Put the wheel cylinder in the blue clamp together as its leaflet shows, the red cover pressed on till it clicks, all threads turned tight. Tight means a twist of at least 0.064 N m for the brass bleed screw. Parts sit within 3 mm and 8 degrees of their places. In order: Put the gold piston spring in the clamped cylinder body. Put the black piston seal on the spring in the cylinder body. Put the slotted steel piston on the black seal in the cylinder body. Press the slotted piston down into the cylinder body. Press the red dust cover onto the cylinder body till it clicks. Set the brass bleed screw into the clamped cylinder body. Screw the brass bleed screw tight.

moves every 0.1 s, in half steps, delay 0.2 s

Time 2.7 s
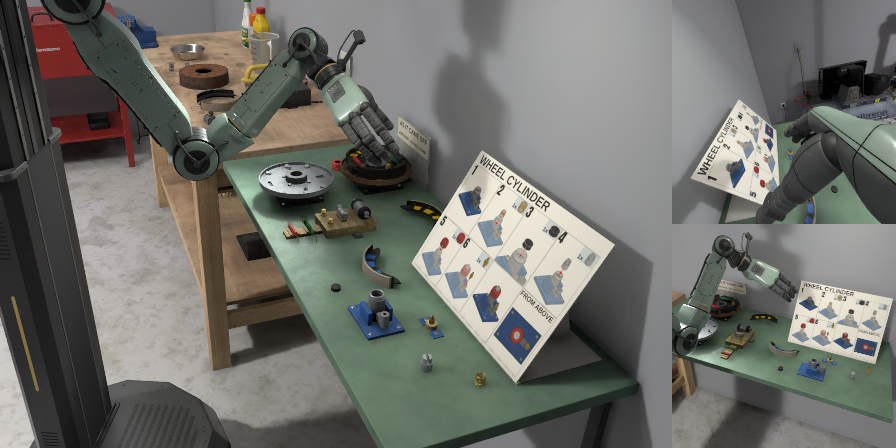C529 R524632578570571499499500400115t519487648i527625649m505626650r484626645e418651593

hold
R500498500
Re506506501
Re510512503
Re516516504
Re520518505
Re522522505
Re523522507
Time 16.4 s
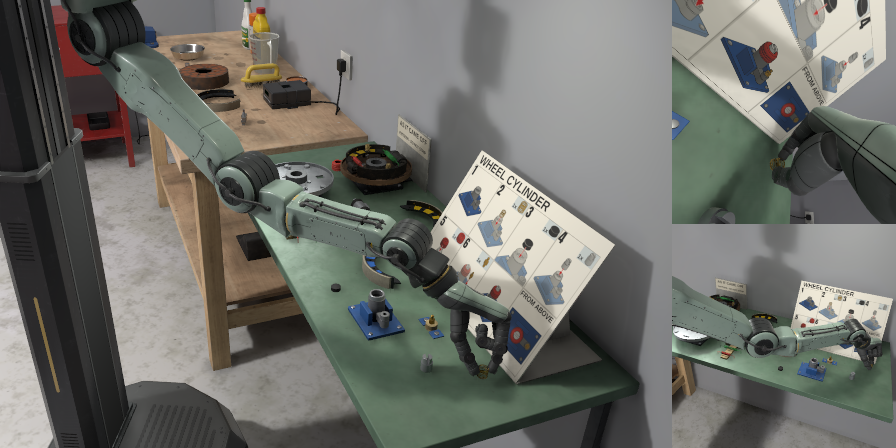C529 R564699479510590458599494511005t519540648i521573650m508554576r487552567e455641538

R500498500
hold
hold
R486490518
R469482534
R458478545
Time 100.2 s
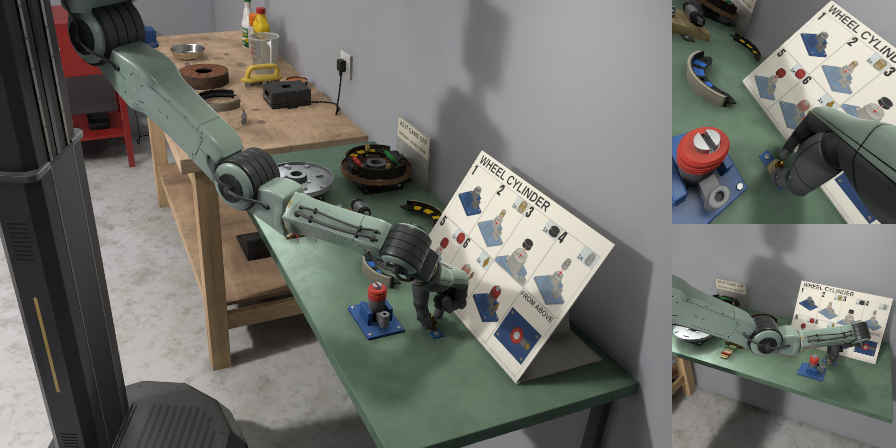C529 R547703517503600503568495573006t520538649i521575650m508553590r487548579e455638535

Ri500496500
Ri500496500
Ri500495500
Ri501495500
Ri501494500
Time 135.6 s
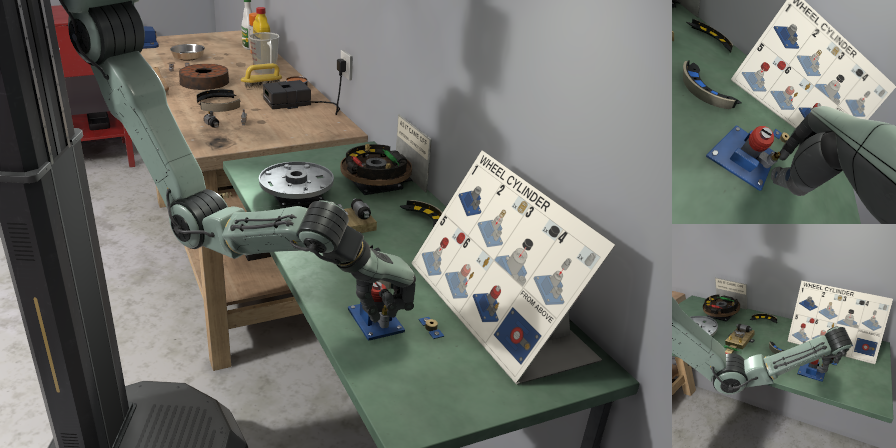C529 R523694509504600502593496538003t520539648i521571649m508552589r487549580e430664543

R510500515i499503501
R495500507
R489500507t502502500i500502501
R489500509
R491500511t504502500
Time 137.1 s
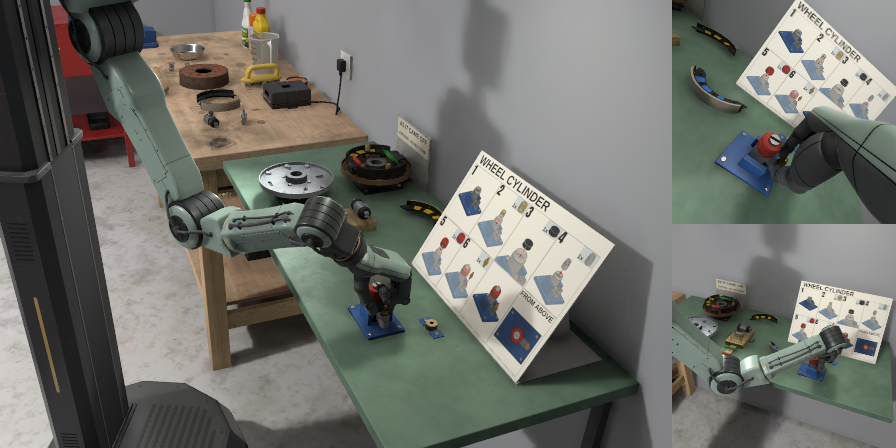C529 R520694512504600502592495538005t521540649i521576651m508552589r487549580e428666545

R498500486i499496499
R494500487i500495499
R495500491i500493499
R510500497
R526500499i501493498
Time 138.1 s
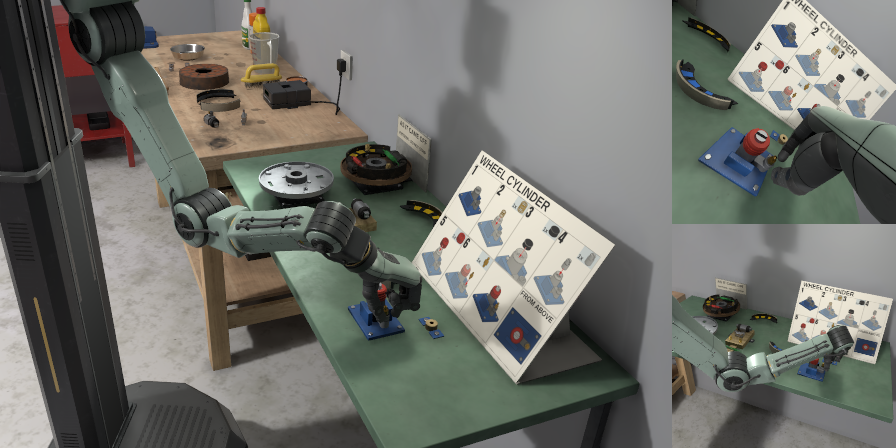C529 R524694509504600502593496538004t520539648i522571650m508552589r487549580e431663543

Ri499501500
hold
hold
hold
hold
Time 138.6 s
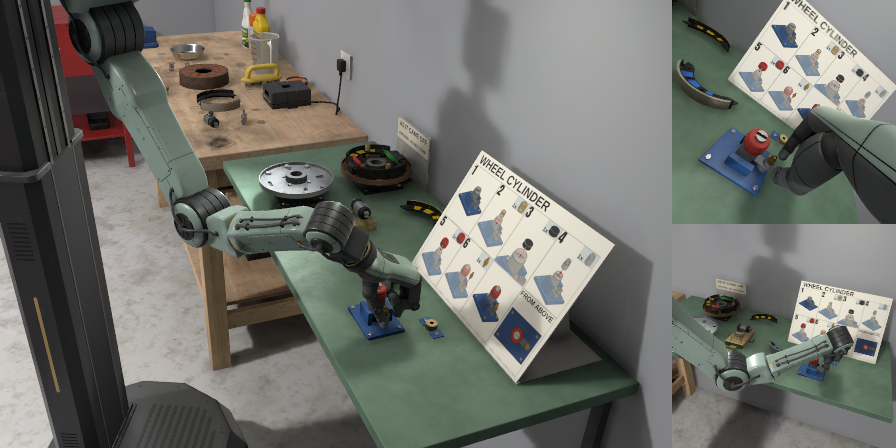C529 R524694509504600502593496538005t520539648i521573650m508552589r487549580e431664543

hold
hold
hold
hold
hold
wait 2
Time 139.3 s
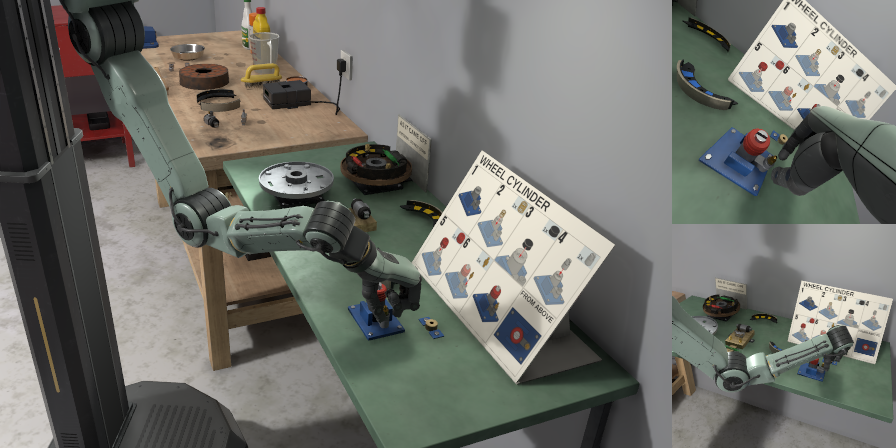C529 R524694509504600502593496538005t520539648i521573650m508552589r487549580e431664543

hold
hold
hold
hold
hold
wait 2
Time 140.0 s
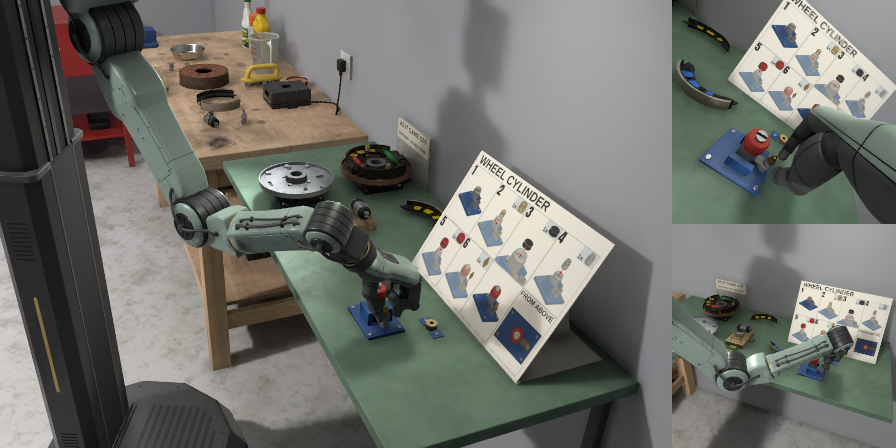C529 R524694509504600502593496538005t520539648i521573650m508552589r487549580e431664543

hold
hold
hold
hold
hold
R500500500508500503500
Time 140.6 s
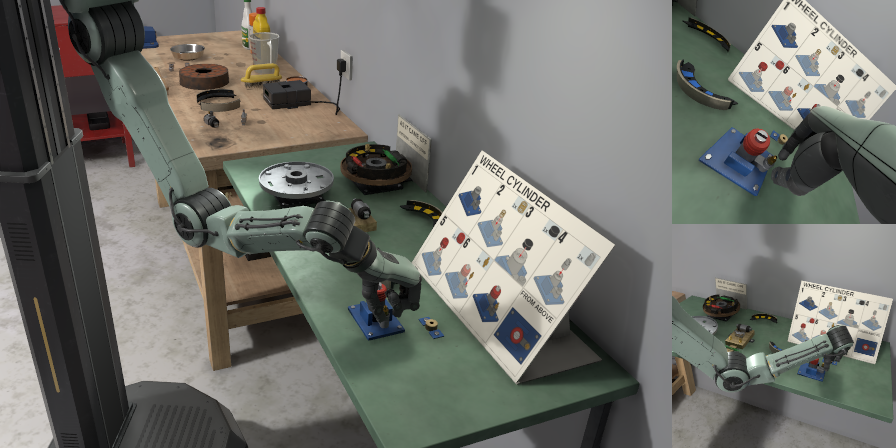C529 R524694509504600502593496538005t520539648i521573650m508552589r487549580e431664543

R500500500517498508500
R500500500525498511500
R500502500529498512500
R500502500531496512500
R500500500530496514500
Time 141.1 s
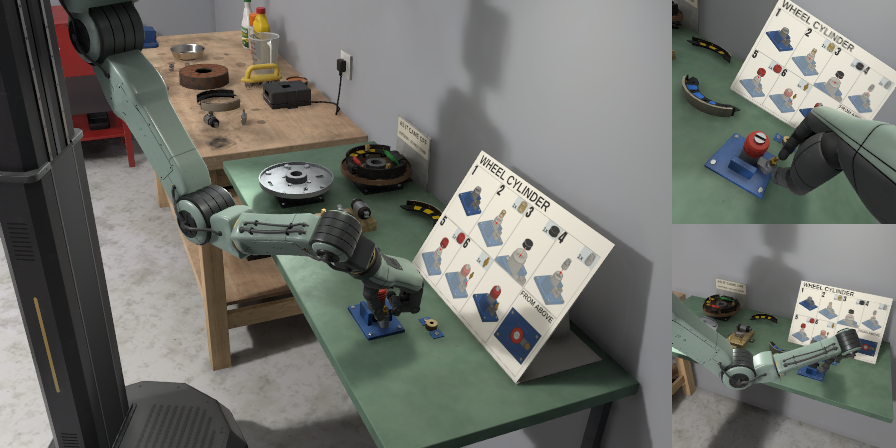C529 R524695510498599516592496538005t520539648i521573650m508552589r487549580e434660539

R500502502528496514500
R500502502529498512500
R500502500523498509500
R498500500515498506500
R498500502508500503500
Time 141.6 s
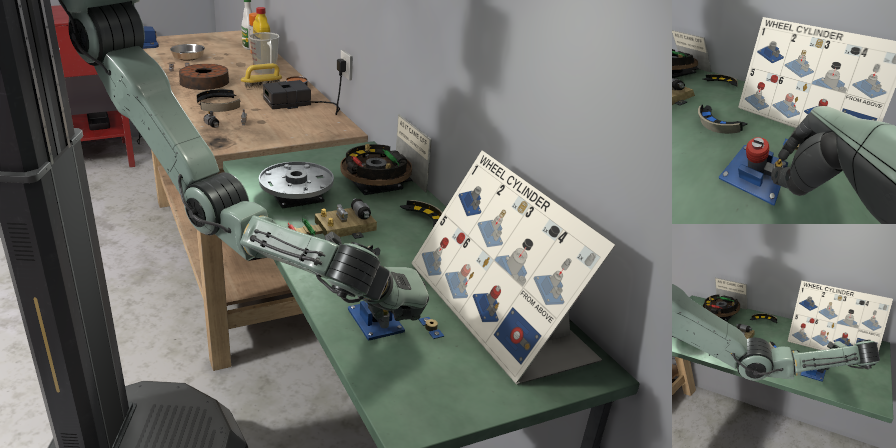C529 R523695511485589542592496540005t520539648i521573650m508552589r487549580e441648529

hold
hold
hold
hold
hold
hold
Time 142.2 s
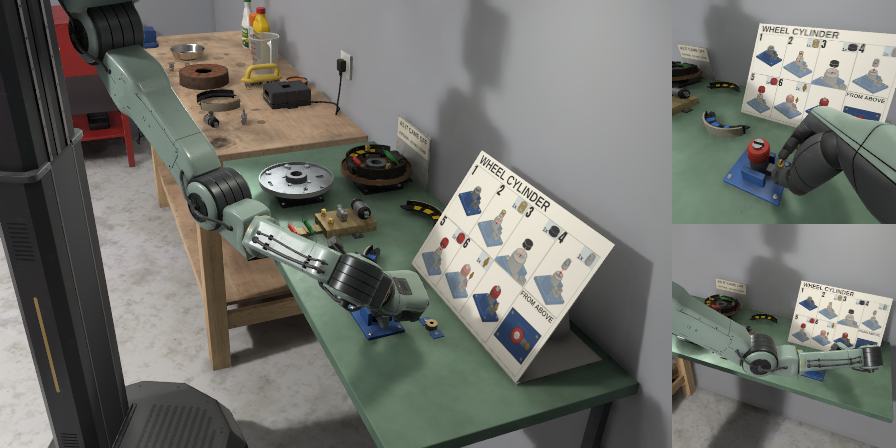C529 R523695512483587547591496540005t520539648i521573650m508552589r487549580e443644526

R502498500t500504500i501497500
R502500500
Rt500504500i501496500
Rt500499500i500496500
hold
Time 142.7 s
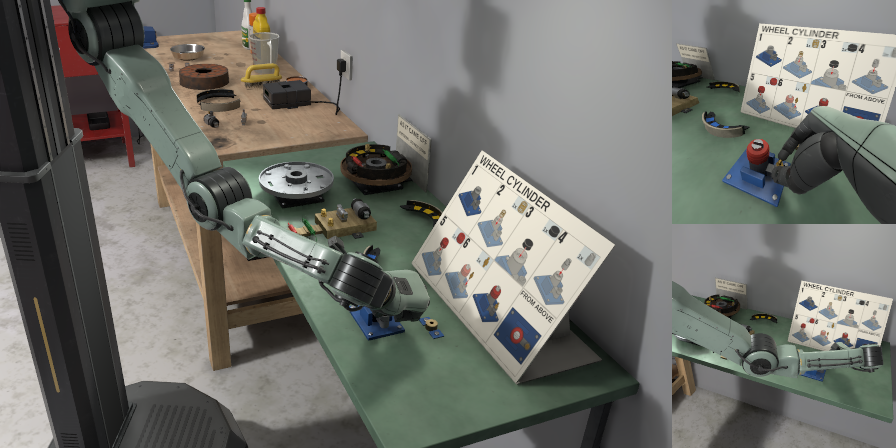C529 R523695512483587547591496540002t520541649i522571650m508552589r487549580e443644526

Rt500501500i499500500
R500500500502500502500t501508498i501495498m500500499r500500499
R498500500502508502500t501515496i502489496m500500496r500500496
R496500499500518500500t502518494i503484494
R496500499498522498500m500500496r500500496
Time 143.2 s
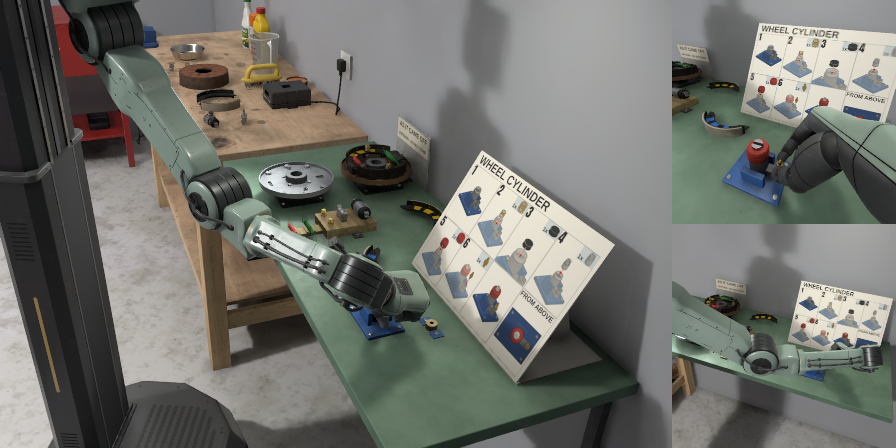C529 R523695512483586547592497540000t520542649i522568650m508552589r487549579e443645526

R498500500500522500500m500500496r500500497
R498500500500520500500i502484494m500500496r500500497
R498500500500520500500m500500496r500500497
R498500500500522500500m500500496r500501497
R498500500500522500500
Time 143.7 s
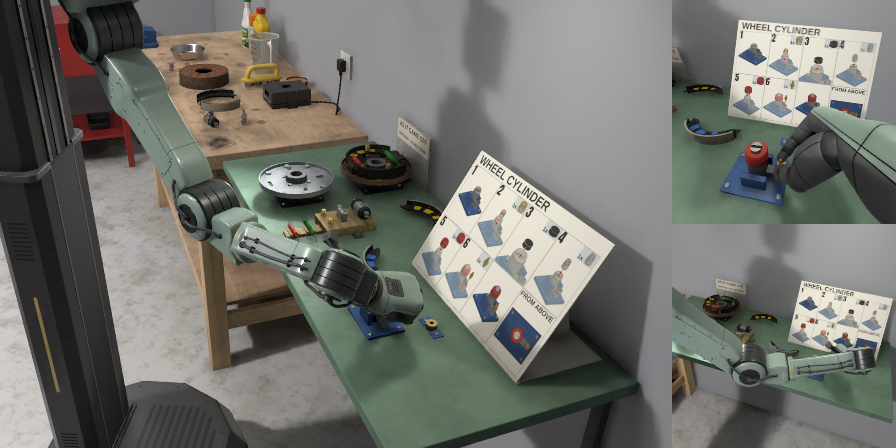C529 R523695512492587549598497521000t519544648i522568650m508553582r487549573e435655532

R498500500500522500500m500500497r500501497
R498500500500520500500t504516495m500501497r500501497
R498500500500520498500
R498500500500522498500
R498500500500522500500t505516495m500501499r500501499
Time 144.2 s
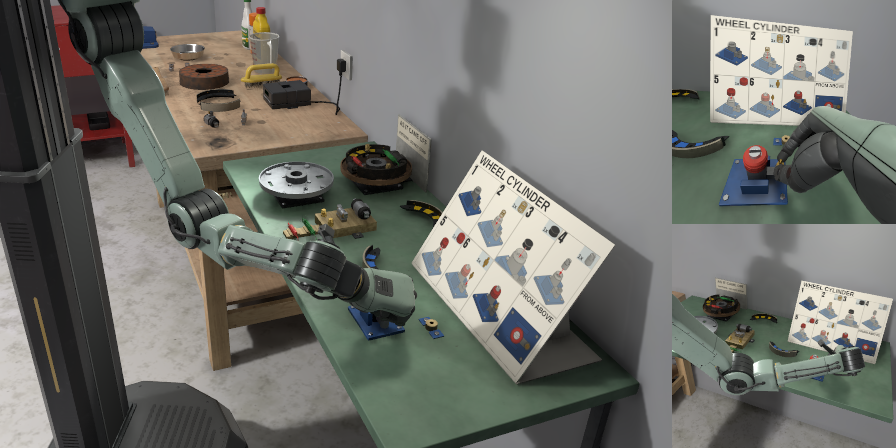C529 R522695512502587550600497501000t518544648i522568650m508553577r487550569e428662537

R498500500500522500500
R498500500500522500500
R498500500500520500500
R498500500500520500500
R498500500500520500500
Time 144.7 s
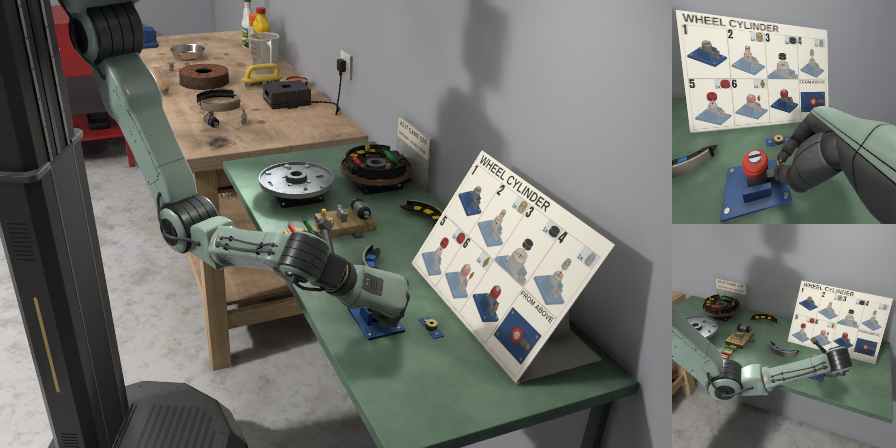C529 R522695512513587548598496480000t517544648i522568650m508555576r487551568e423668543

R498500500500514500500
hold
Rt507516495
hold
hold
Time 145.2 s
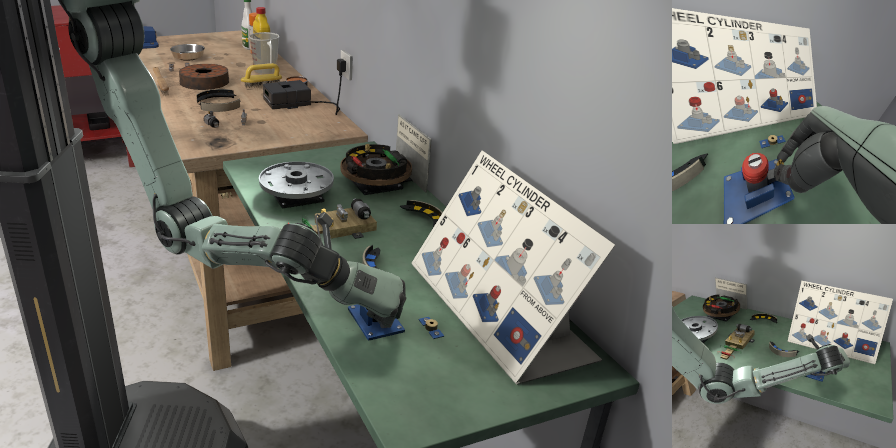C529 R522695512518587546595496469000t517544648i522568650m508555576r487551568e420670546

hold
Rt506514496i502486495
Rt503506498i501494498
Rt500499500i500501500
R500500502500498500500
R502500500494492499500t500499500
R504500501486484498500i500500499
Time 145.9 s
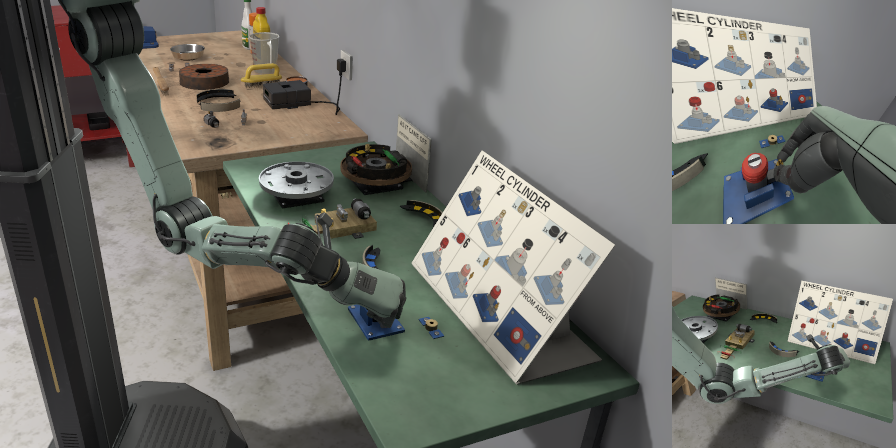C529 R522695511518587546595497469001t517542648i522570650m508555576r487551568e420670546

R504498501482478500500t501498500i500502500
R504498499478474499500t500498500
R506498499478472499500
R506498499478472499500m500500501r500500501
R504496499478472499500t501500500m500500502r500498504
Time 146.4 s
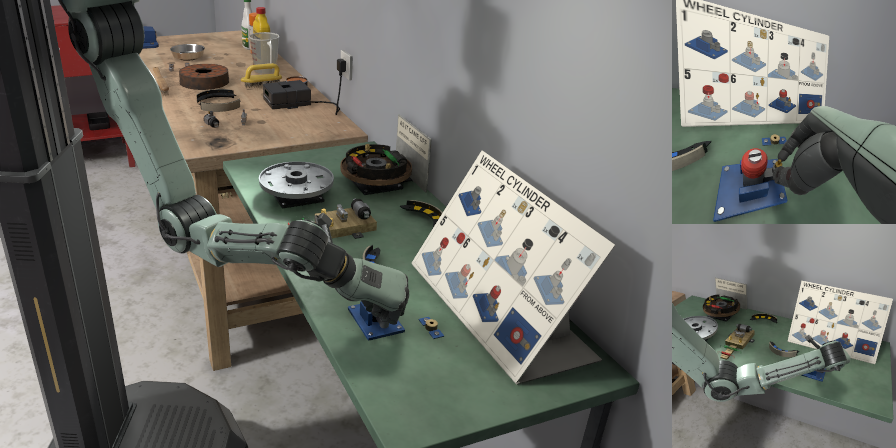C529 R523695511511593535599492488004t518540648i522572650m508555576r487551568e424668544

R504496501478472499500
R504496501478472499500i499501500m500497505r500499506
R504500501478472499500t501500500m500499505r500499506
R504498499478474499500m500499509r500499506
R502498498480474499500r500499505
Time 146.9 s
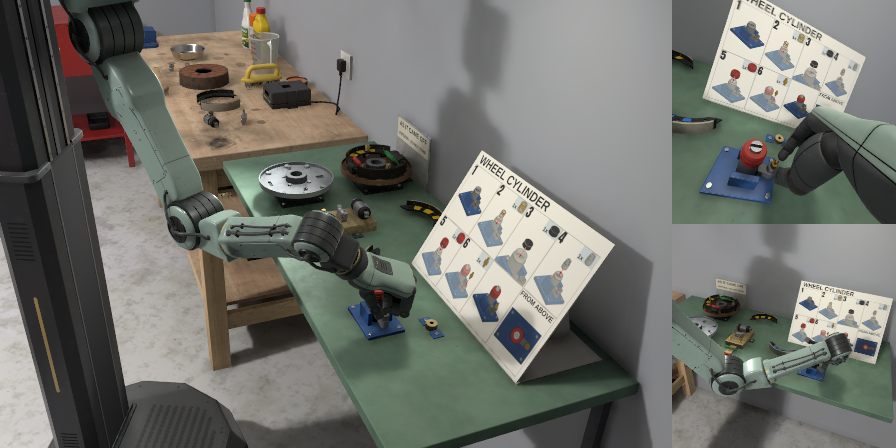C529 R524694510505598519599492514005t518539648i521572650m508554579r487549572e428665543

R502498500482478500500m500500506
R502500500488484498500
R502500500494492499500
R500500500m500500501
hold
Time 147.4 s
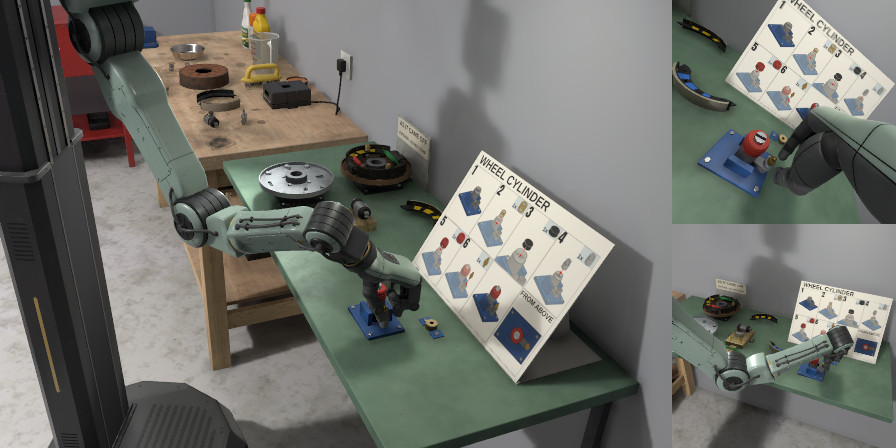C529 R524694509504600502593496537004t519539648i521573650m508553589r487548579e431663542

hold
hold
hold
hold
hold
hold
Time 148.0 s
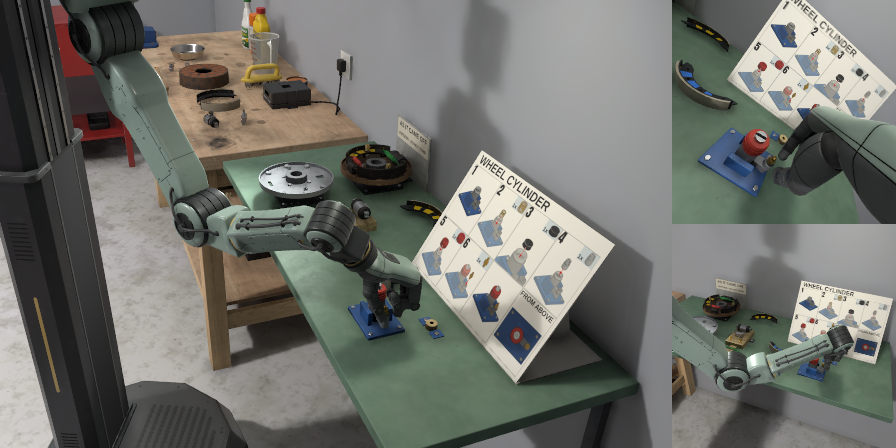C529 R524694509504600502593496537004t519539648i521573650m508553589r487548579e431663543

hold
hold
hold
hold
hold
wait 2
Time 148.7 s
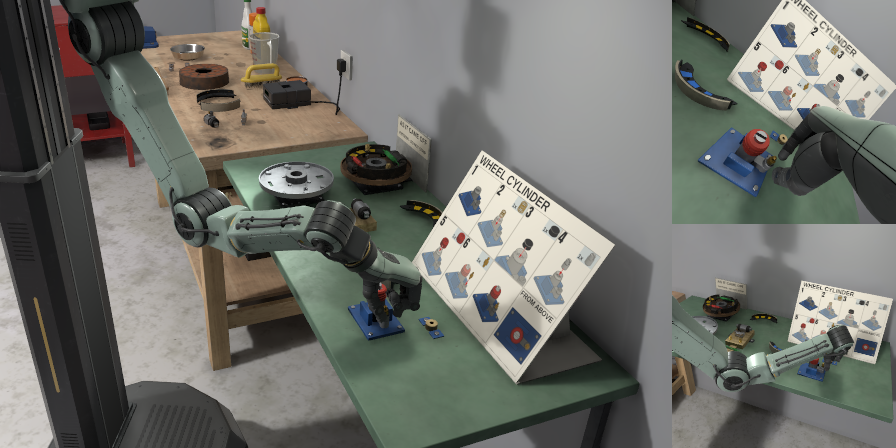C529 R524694509504600502593496537004t519539648i521573650m508553589r487548579e431663543

hold
hold
hold
hold
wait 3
R500476500t501496500i500504500
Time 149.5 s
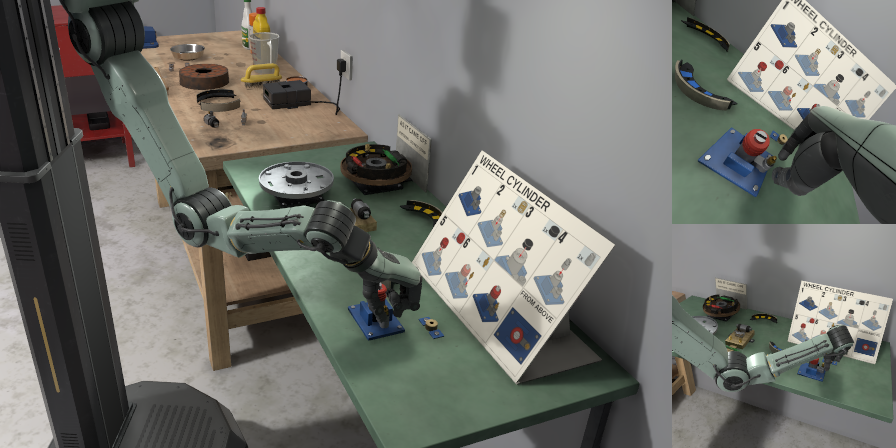C529 R524694509504600502593496537004t519539648i521573650m508553589r487548579e431663543

R498452500t501492501i499508500
R496442501t501489501i499510500
R491446505498500498500t500488500i499511500
R485452510493500489500t500488500i499511500
R478458513488500480500t499489500i499512500
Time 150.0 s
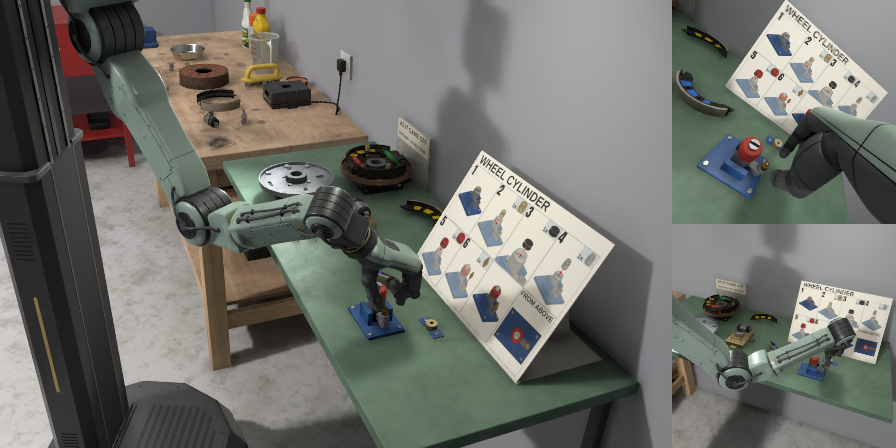C529 R524685509504600501593495537017t520531649i520582650m508553589r487548579e433662541

R472462515485500476500t500489500i500511500
R467462518485500474500t500489500i500511500
R467462518485500474500
R468466516485500476500t500495500
R474474513488500480500
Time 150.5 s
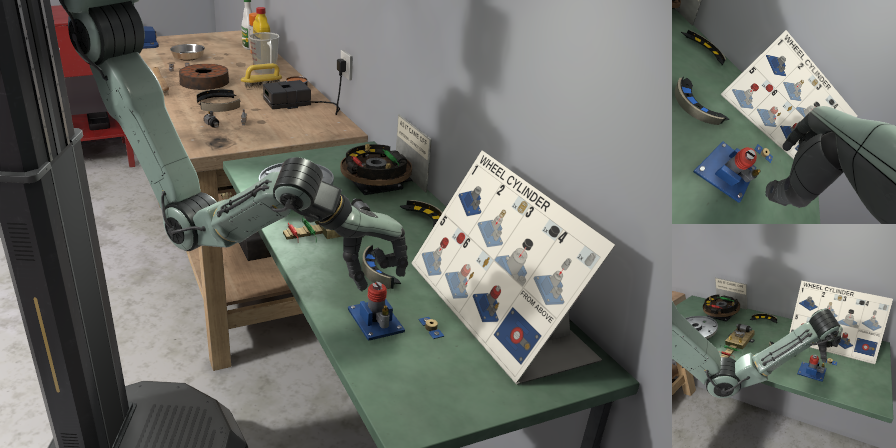C529 R518674512522597491591483538040t519516649i520597650m508553589r487548579e424669547

R483480510492500485500
R491490505495500493500
hold
R500500500
hold
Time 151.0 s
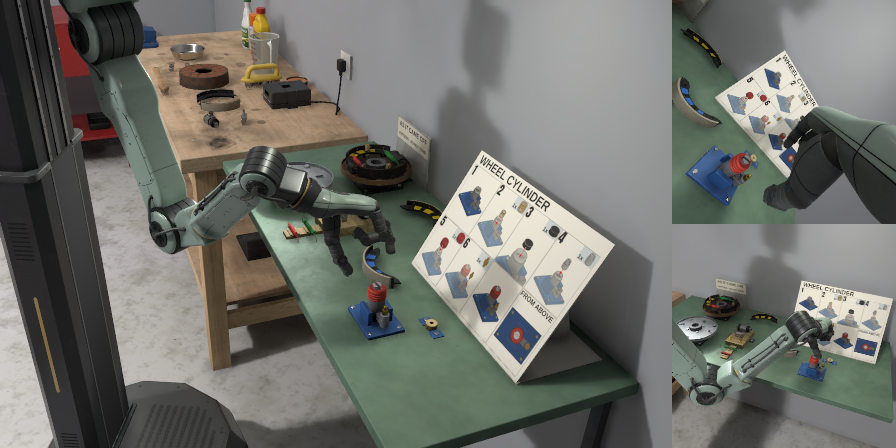C529 R513667515538591481587472540047t519511649i520601650m508553589r487548579e415675553

hold
hold
hold
hold
hold
hold
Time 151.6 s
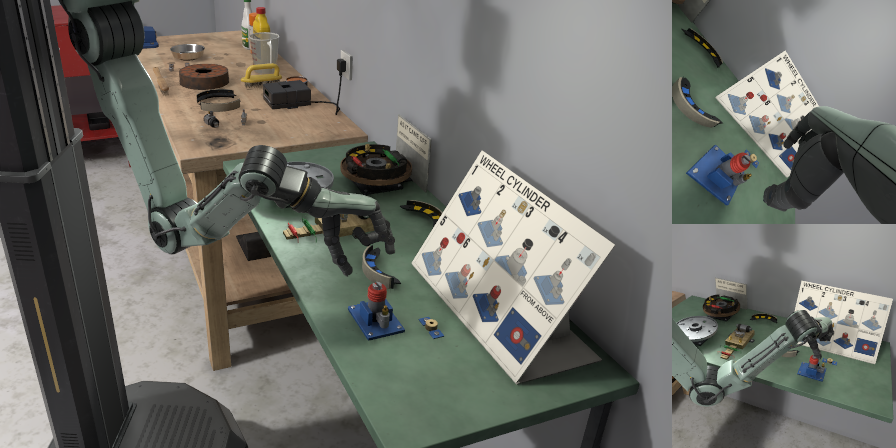C529 R513667515537591481587473540047t519511649i520601650m508553589r487548579e415675553

hold
hold
hold
hold
hold
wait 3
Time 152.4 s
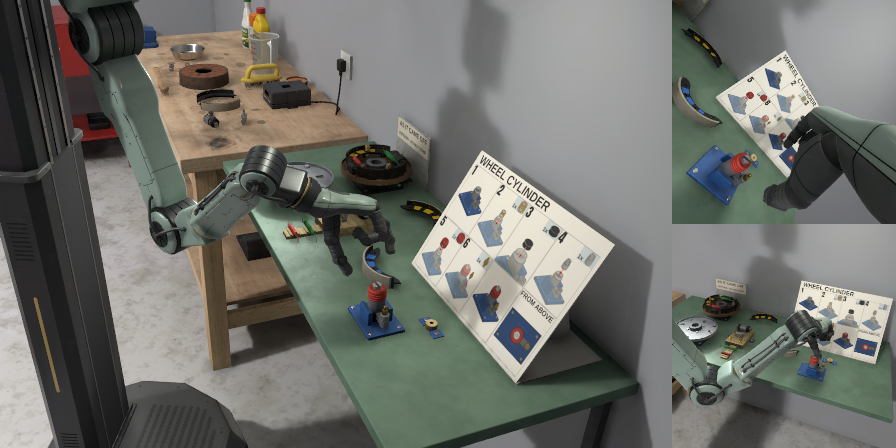C529 R513667515537591481587473540047t519511649i520601650m508553589r487548579e415675553

hold
hold
hold
hold
hold
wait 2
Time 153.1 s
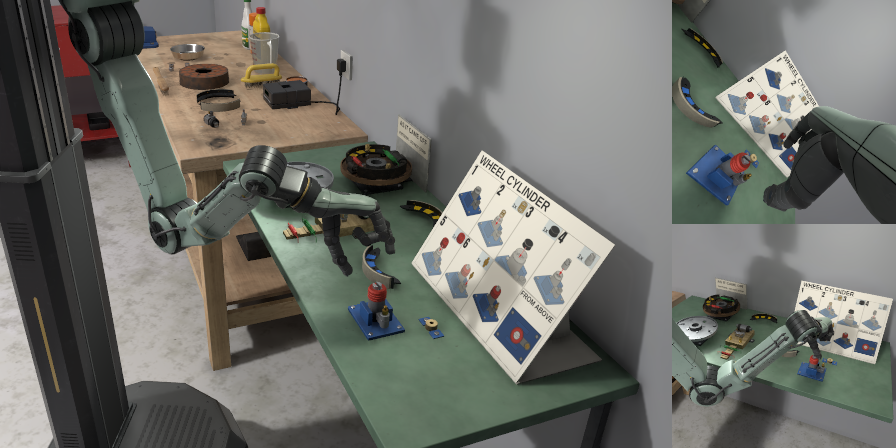C529 R513667515537591481587473540047t519511649i520601650m508553589r487548579e415675553

hold
hold
hold
hold
hold
hold
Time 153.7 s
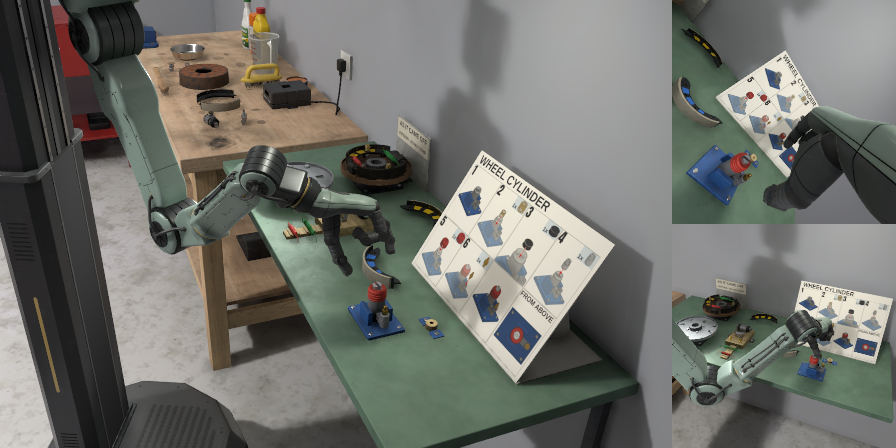C529 R513667515537591481587473540047t519511649i520601650m508553589r487548579e415675553

hold
hold
hold
hold
hold
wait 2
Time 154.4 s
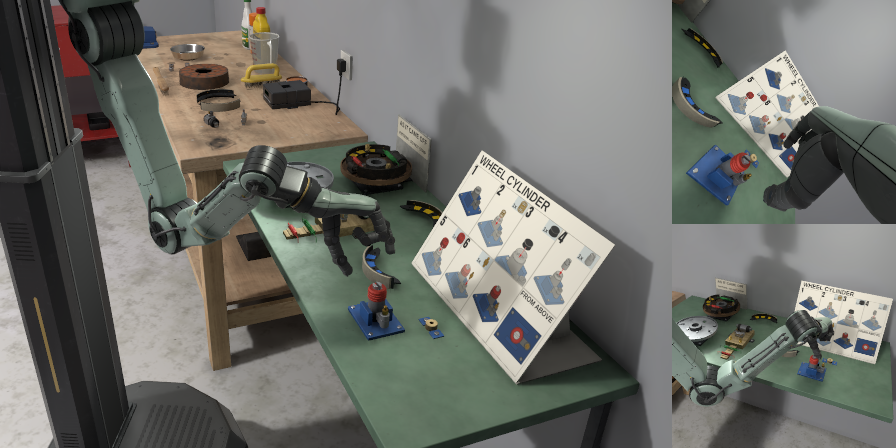C529 R513667515537591481587473540047t519511649i520601650m508553589r487548579e415675553

done
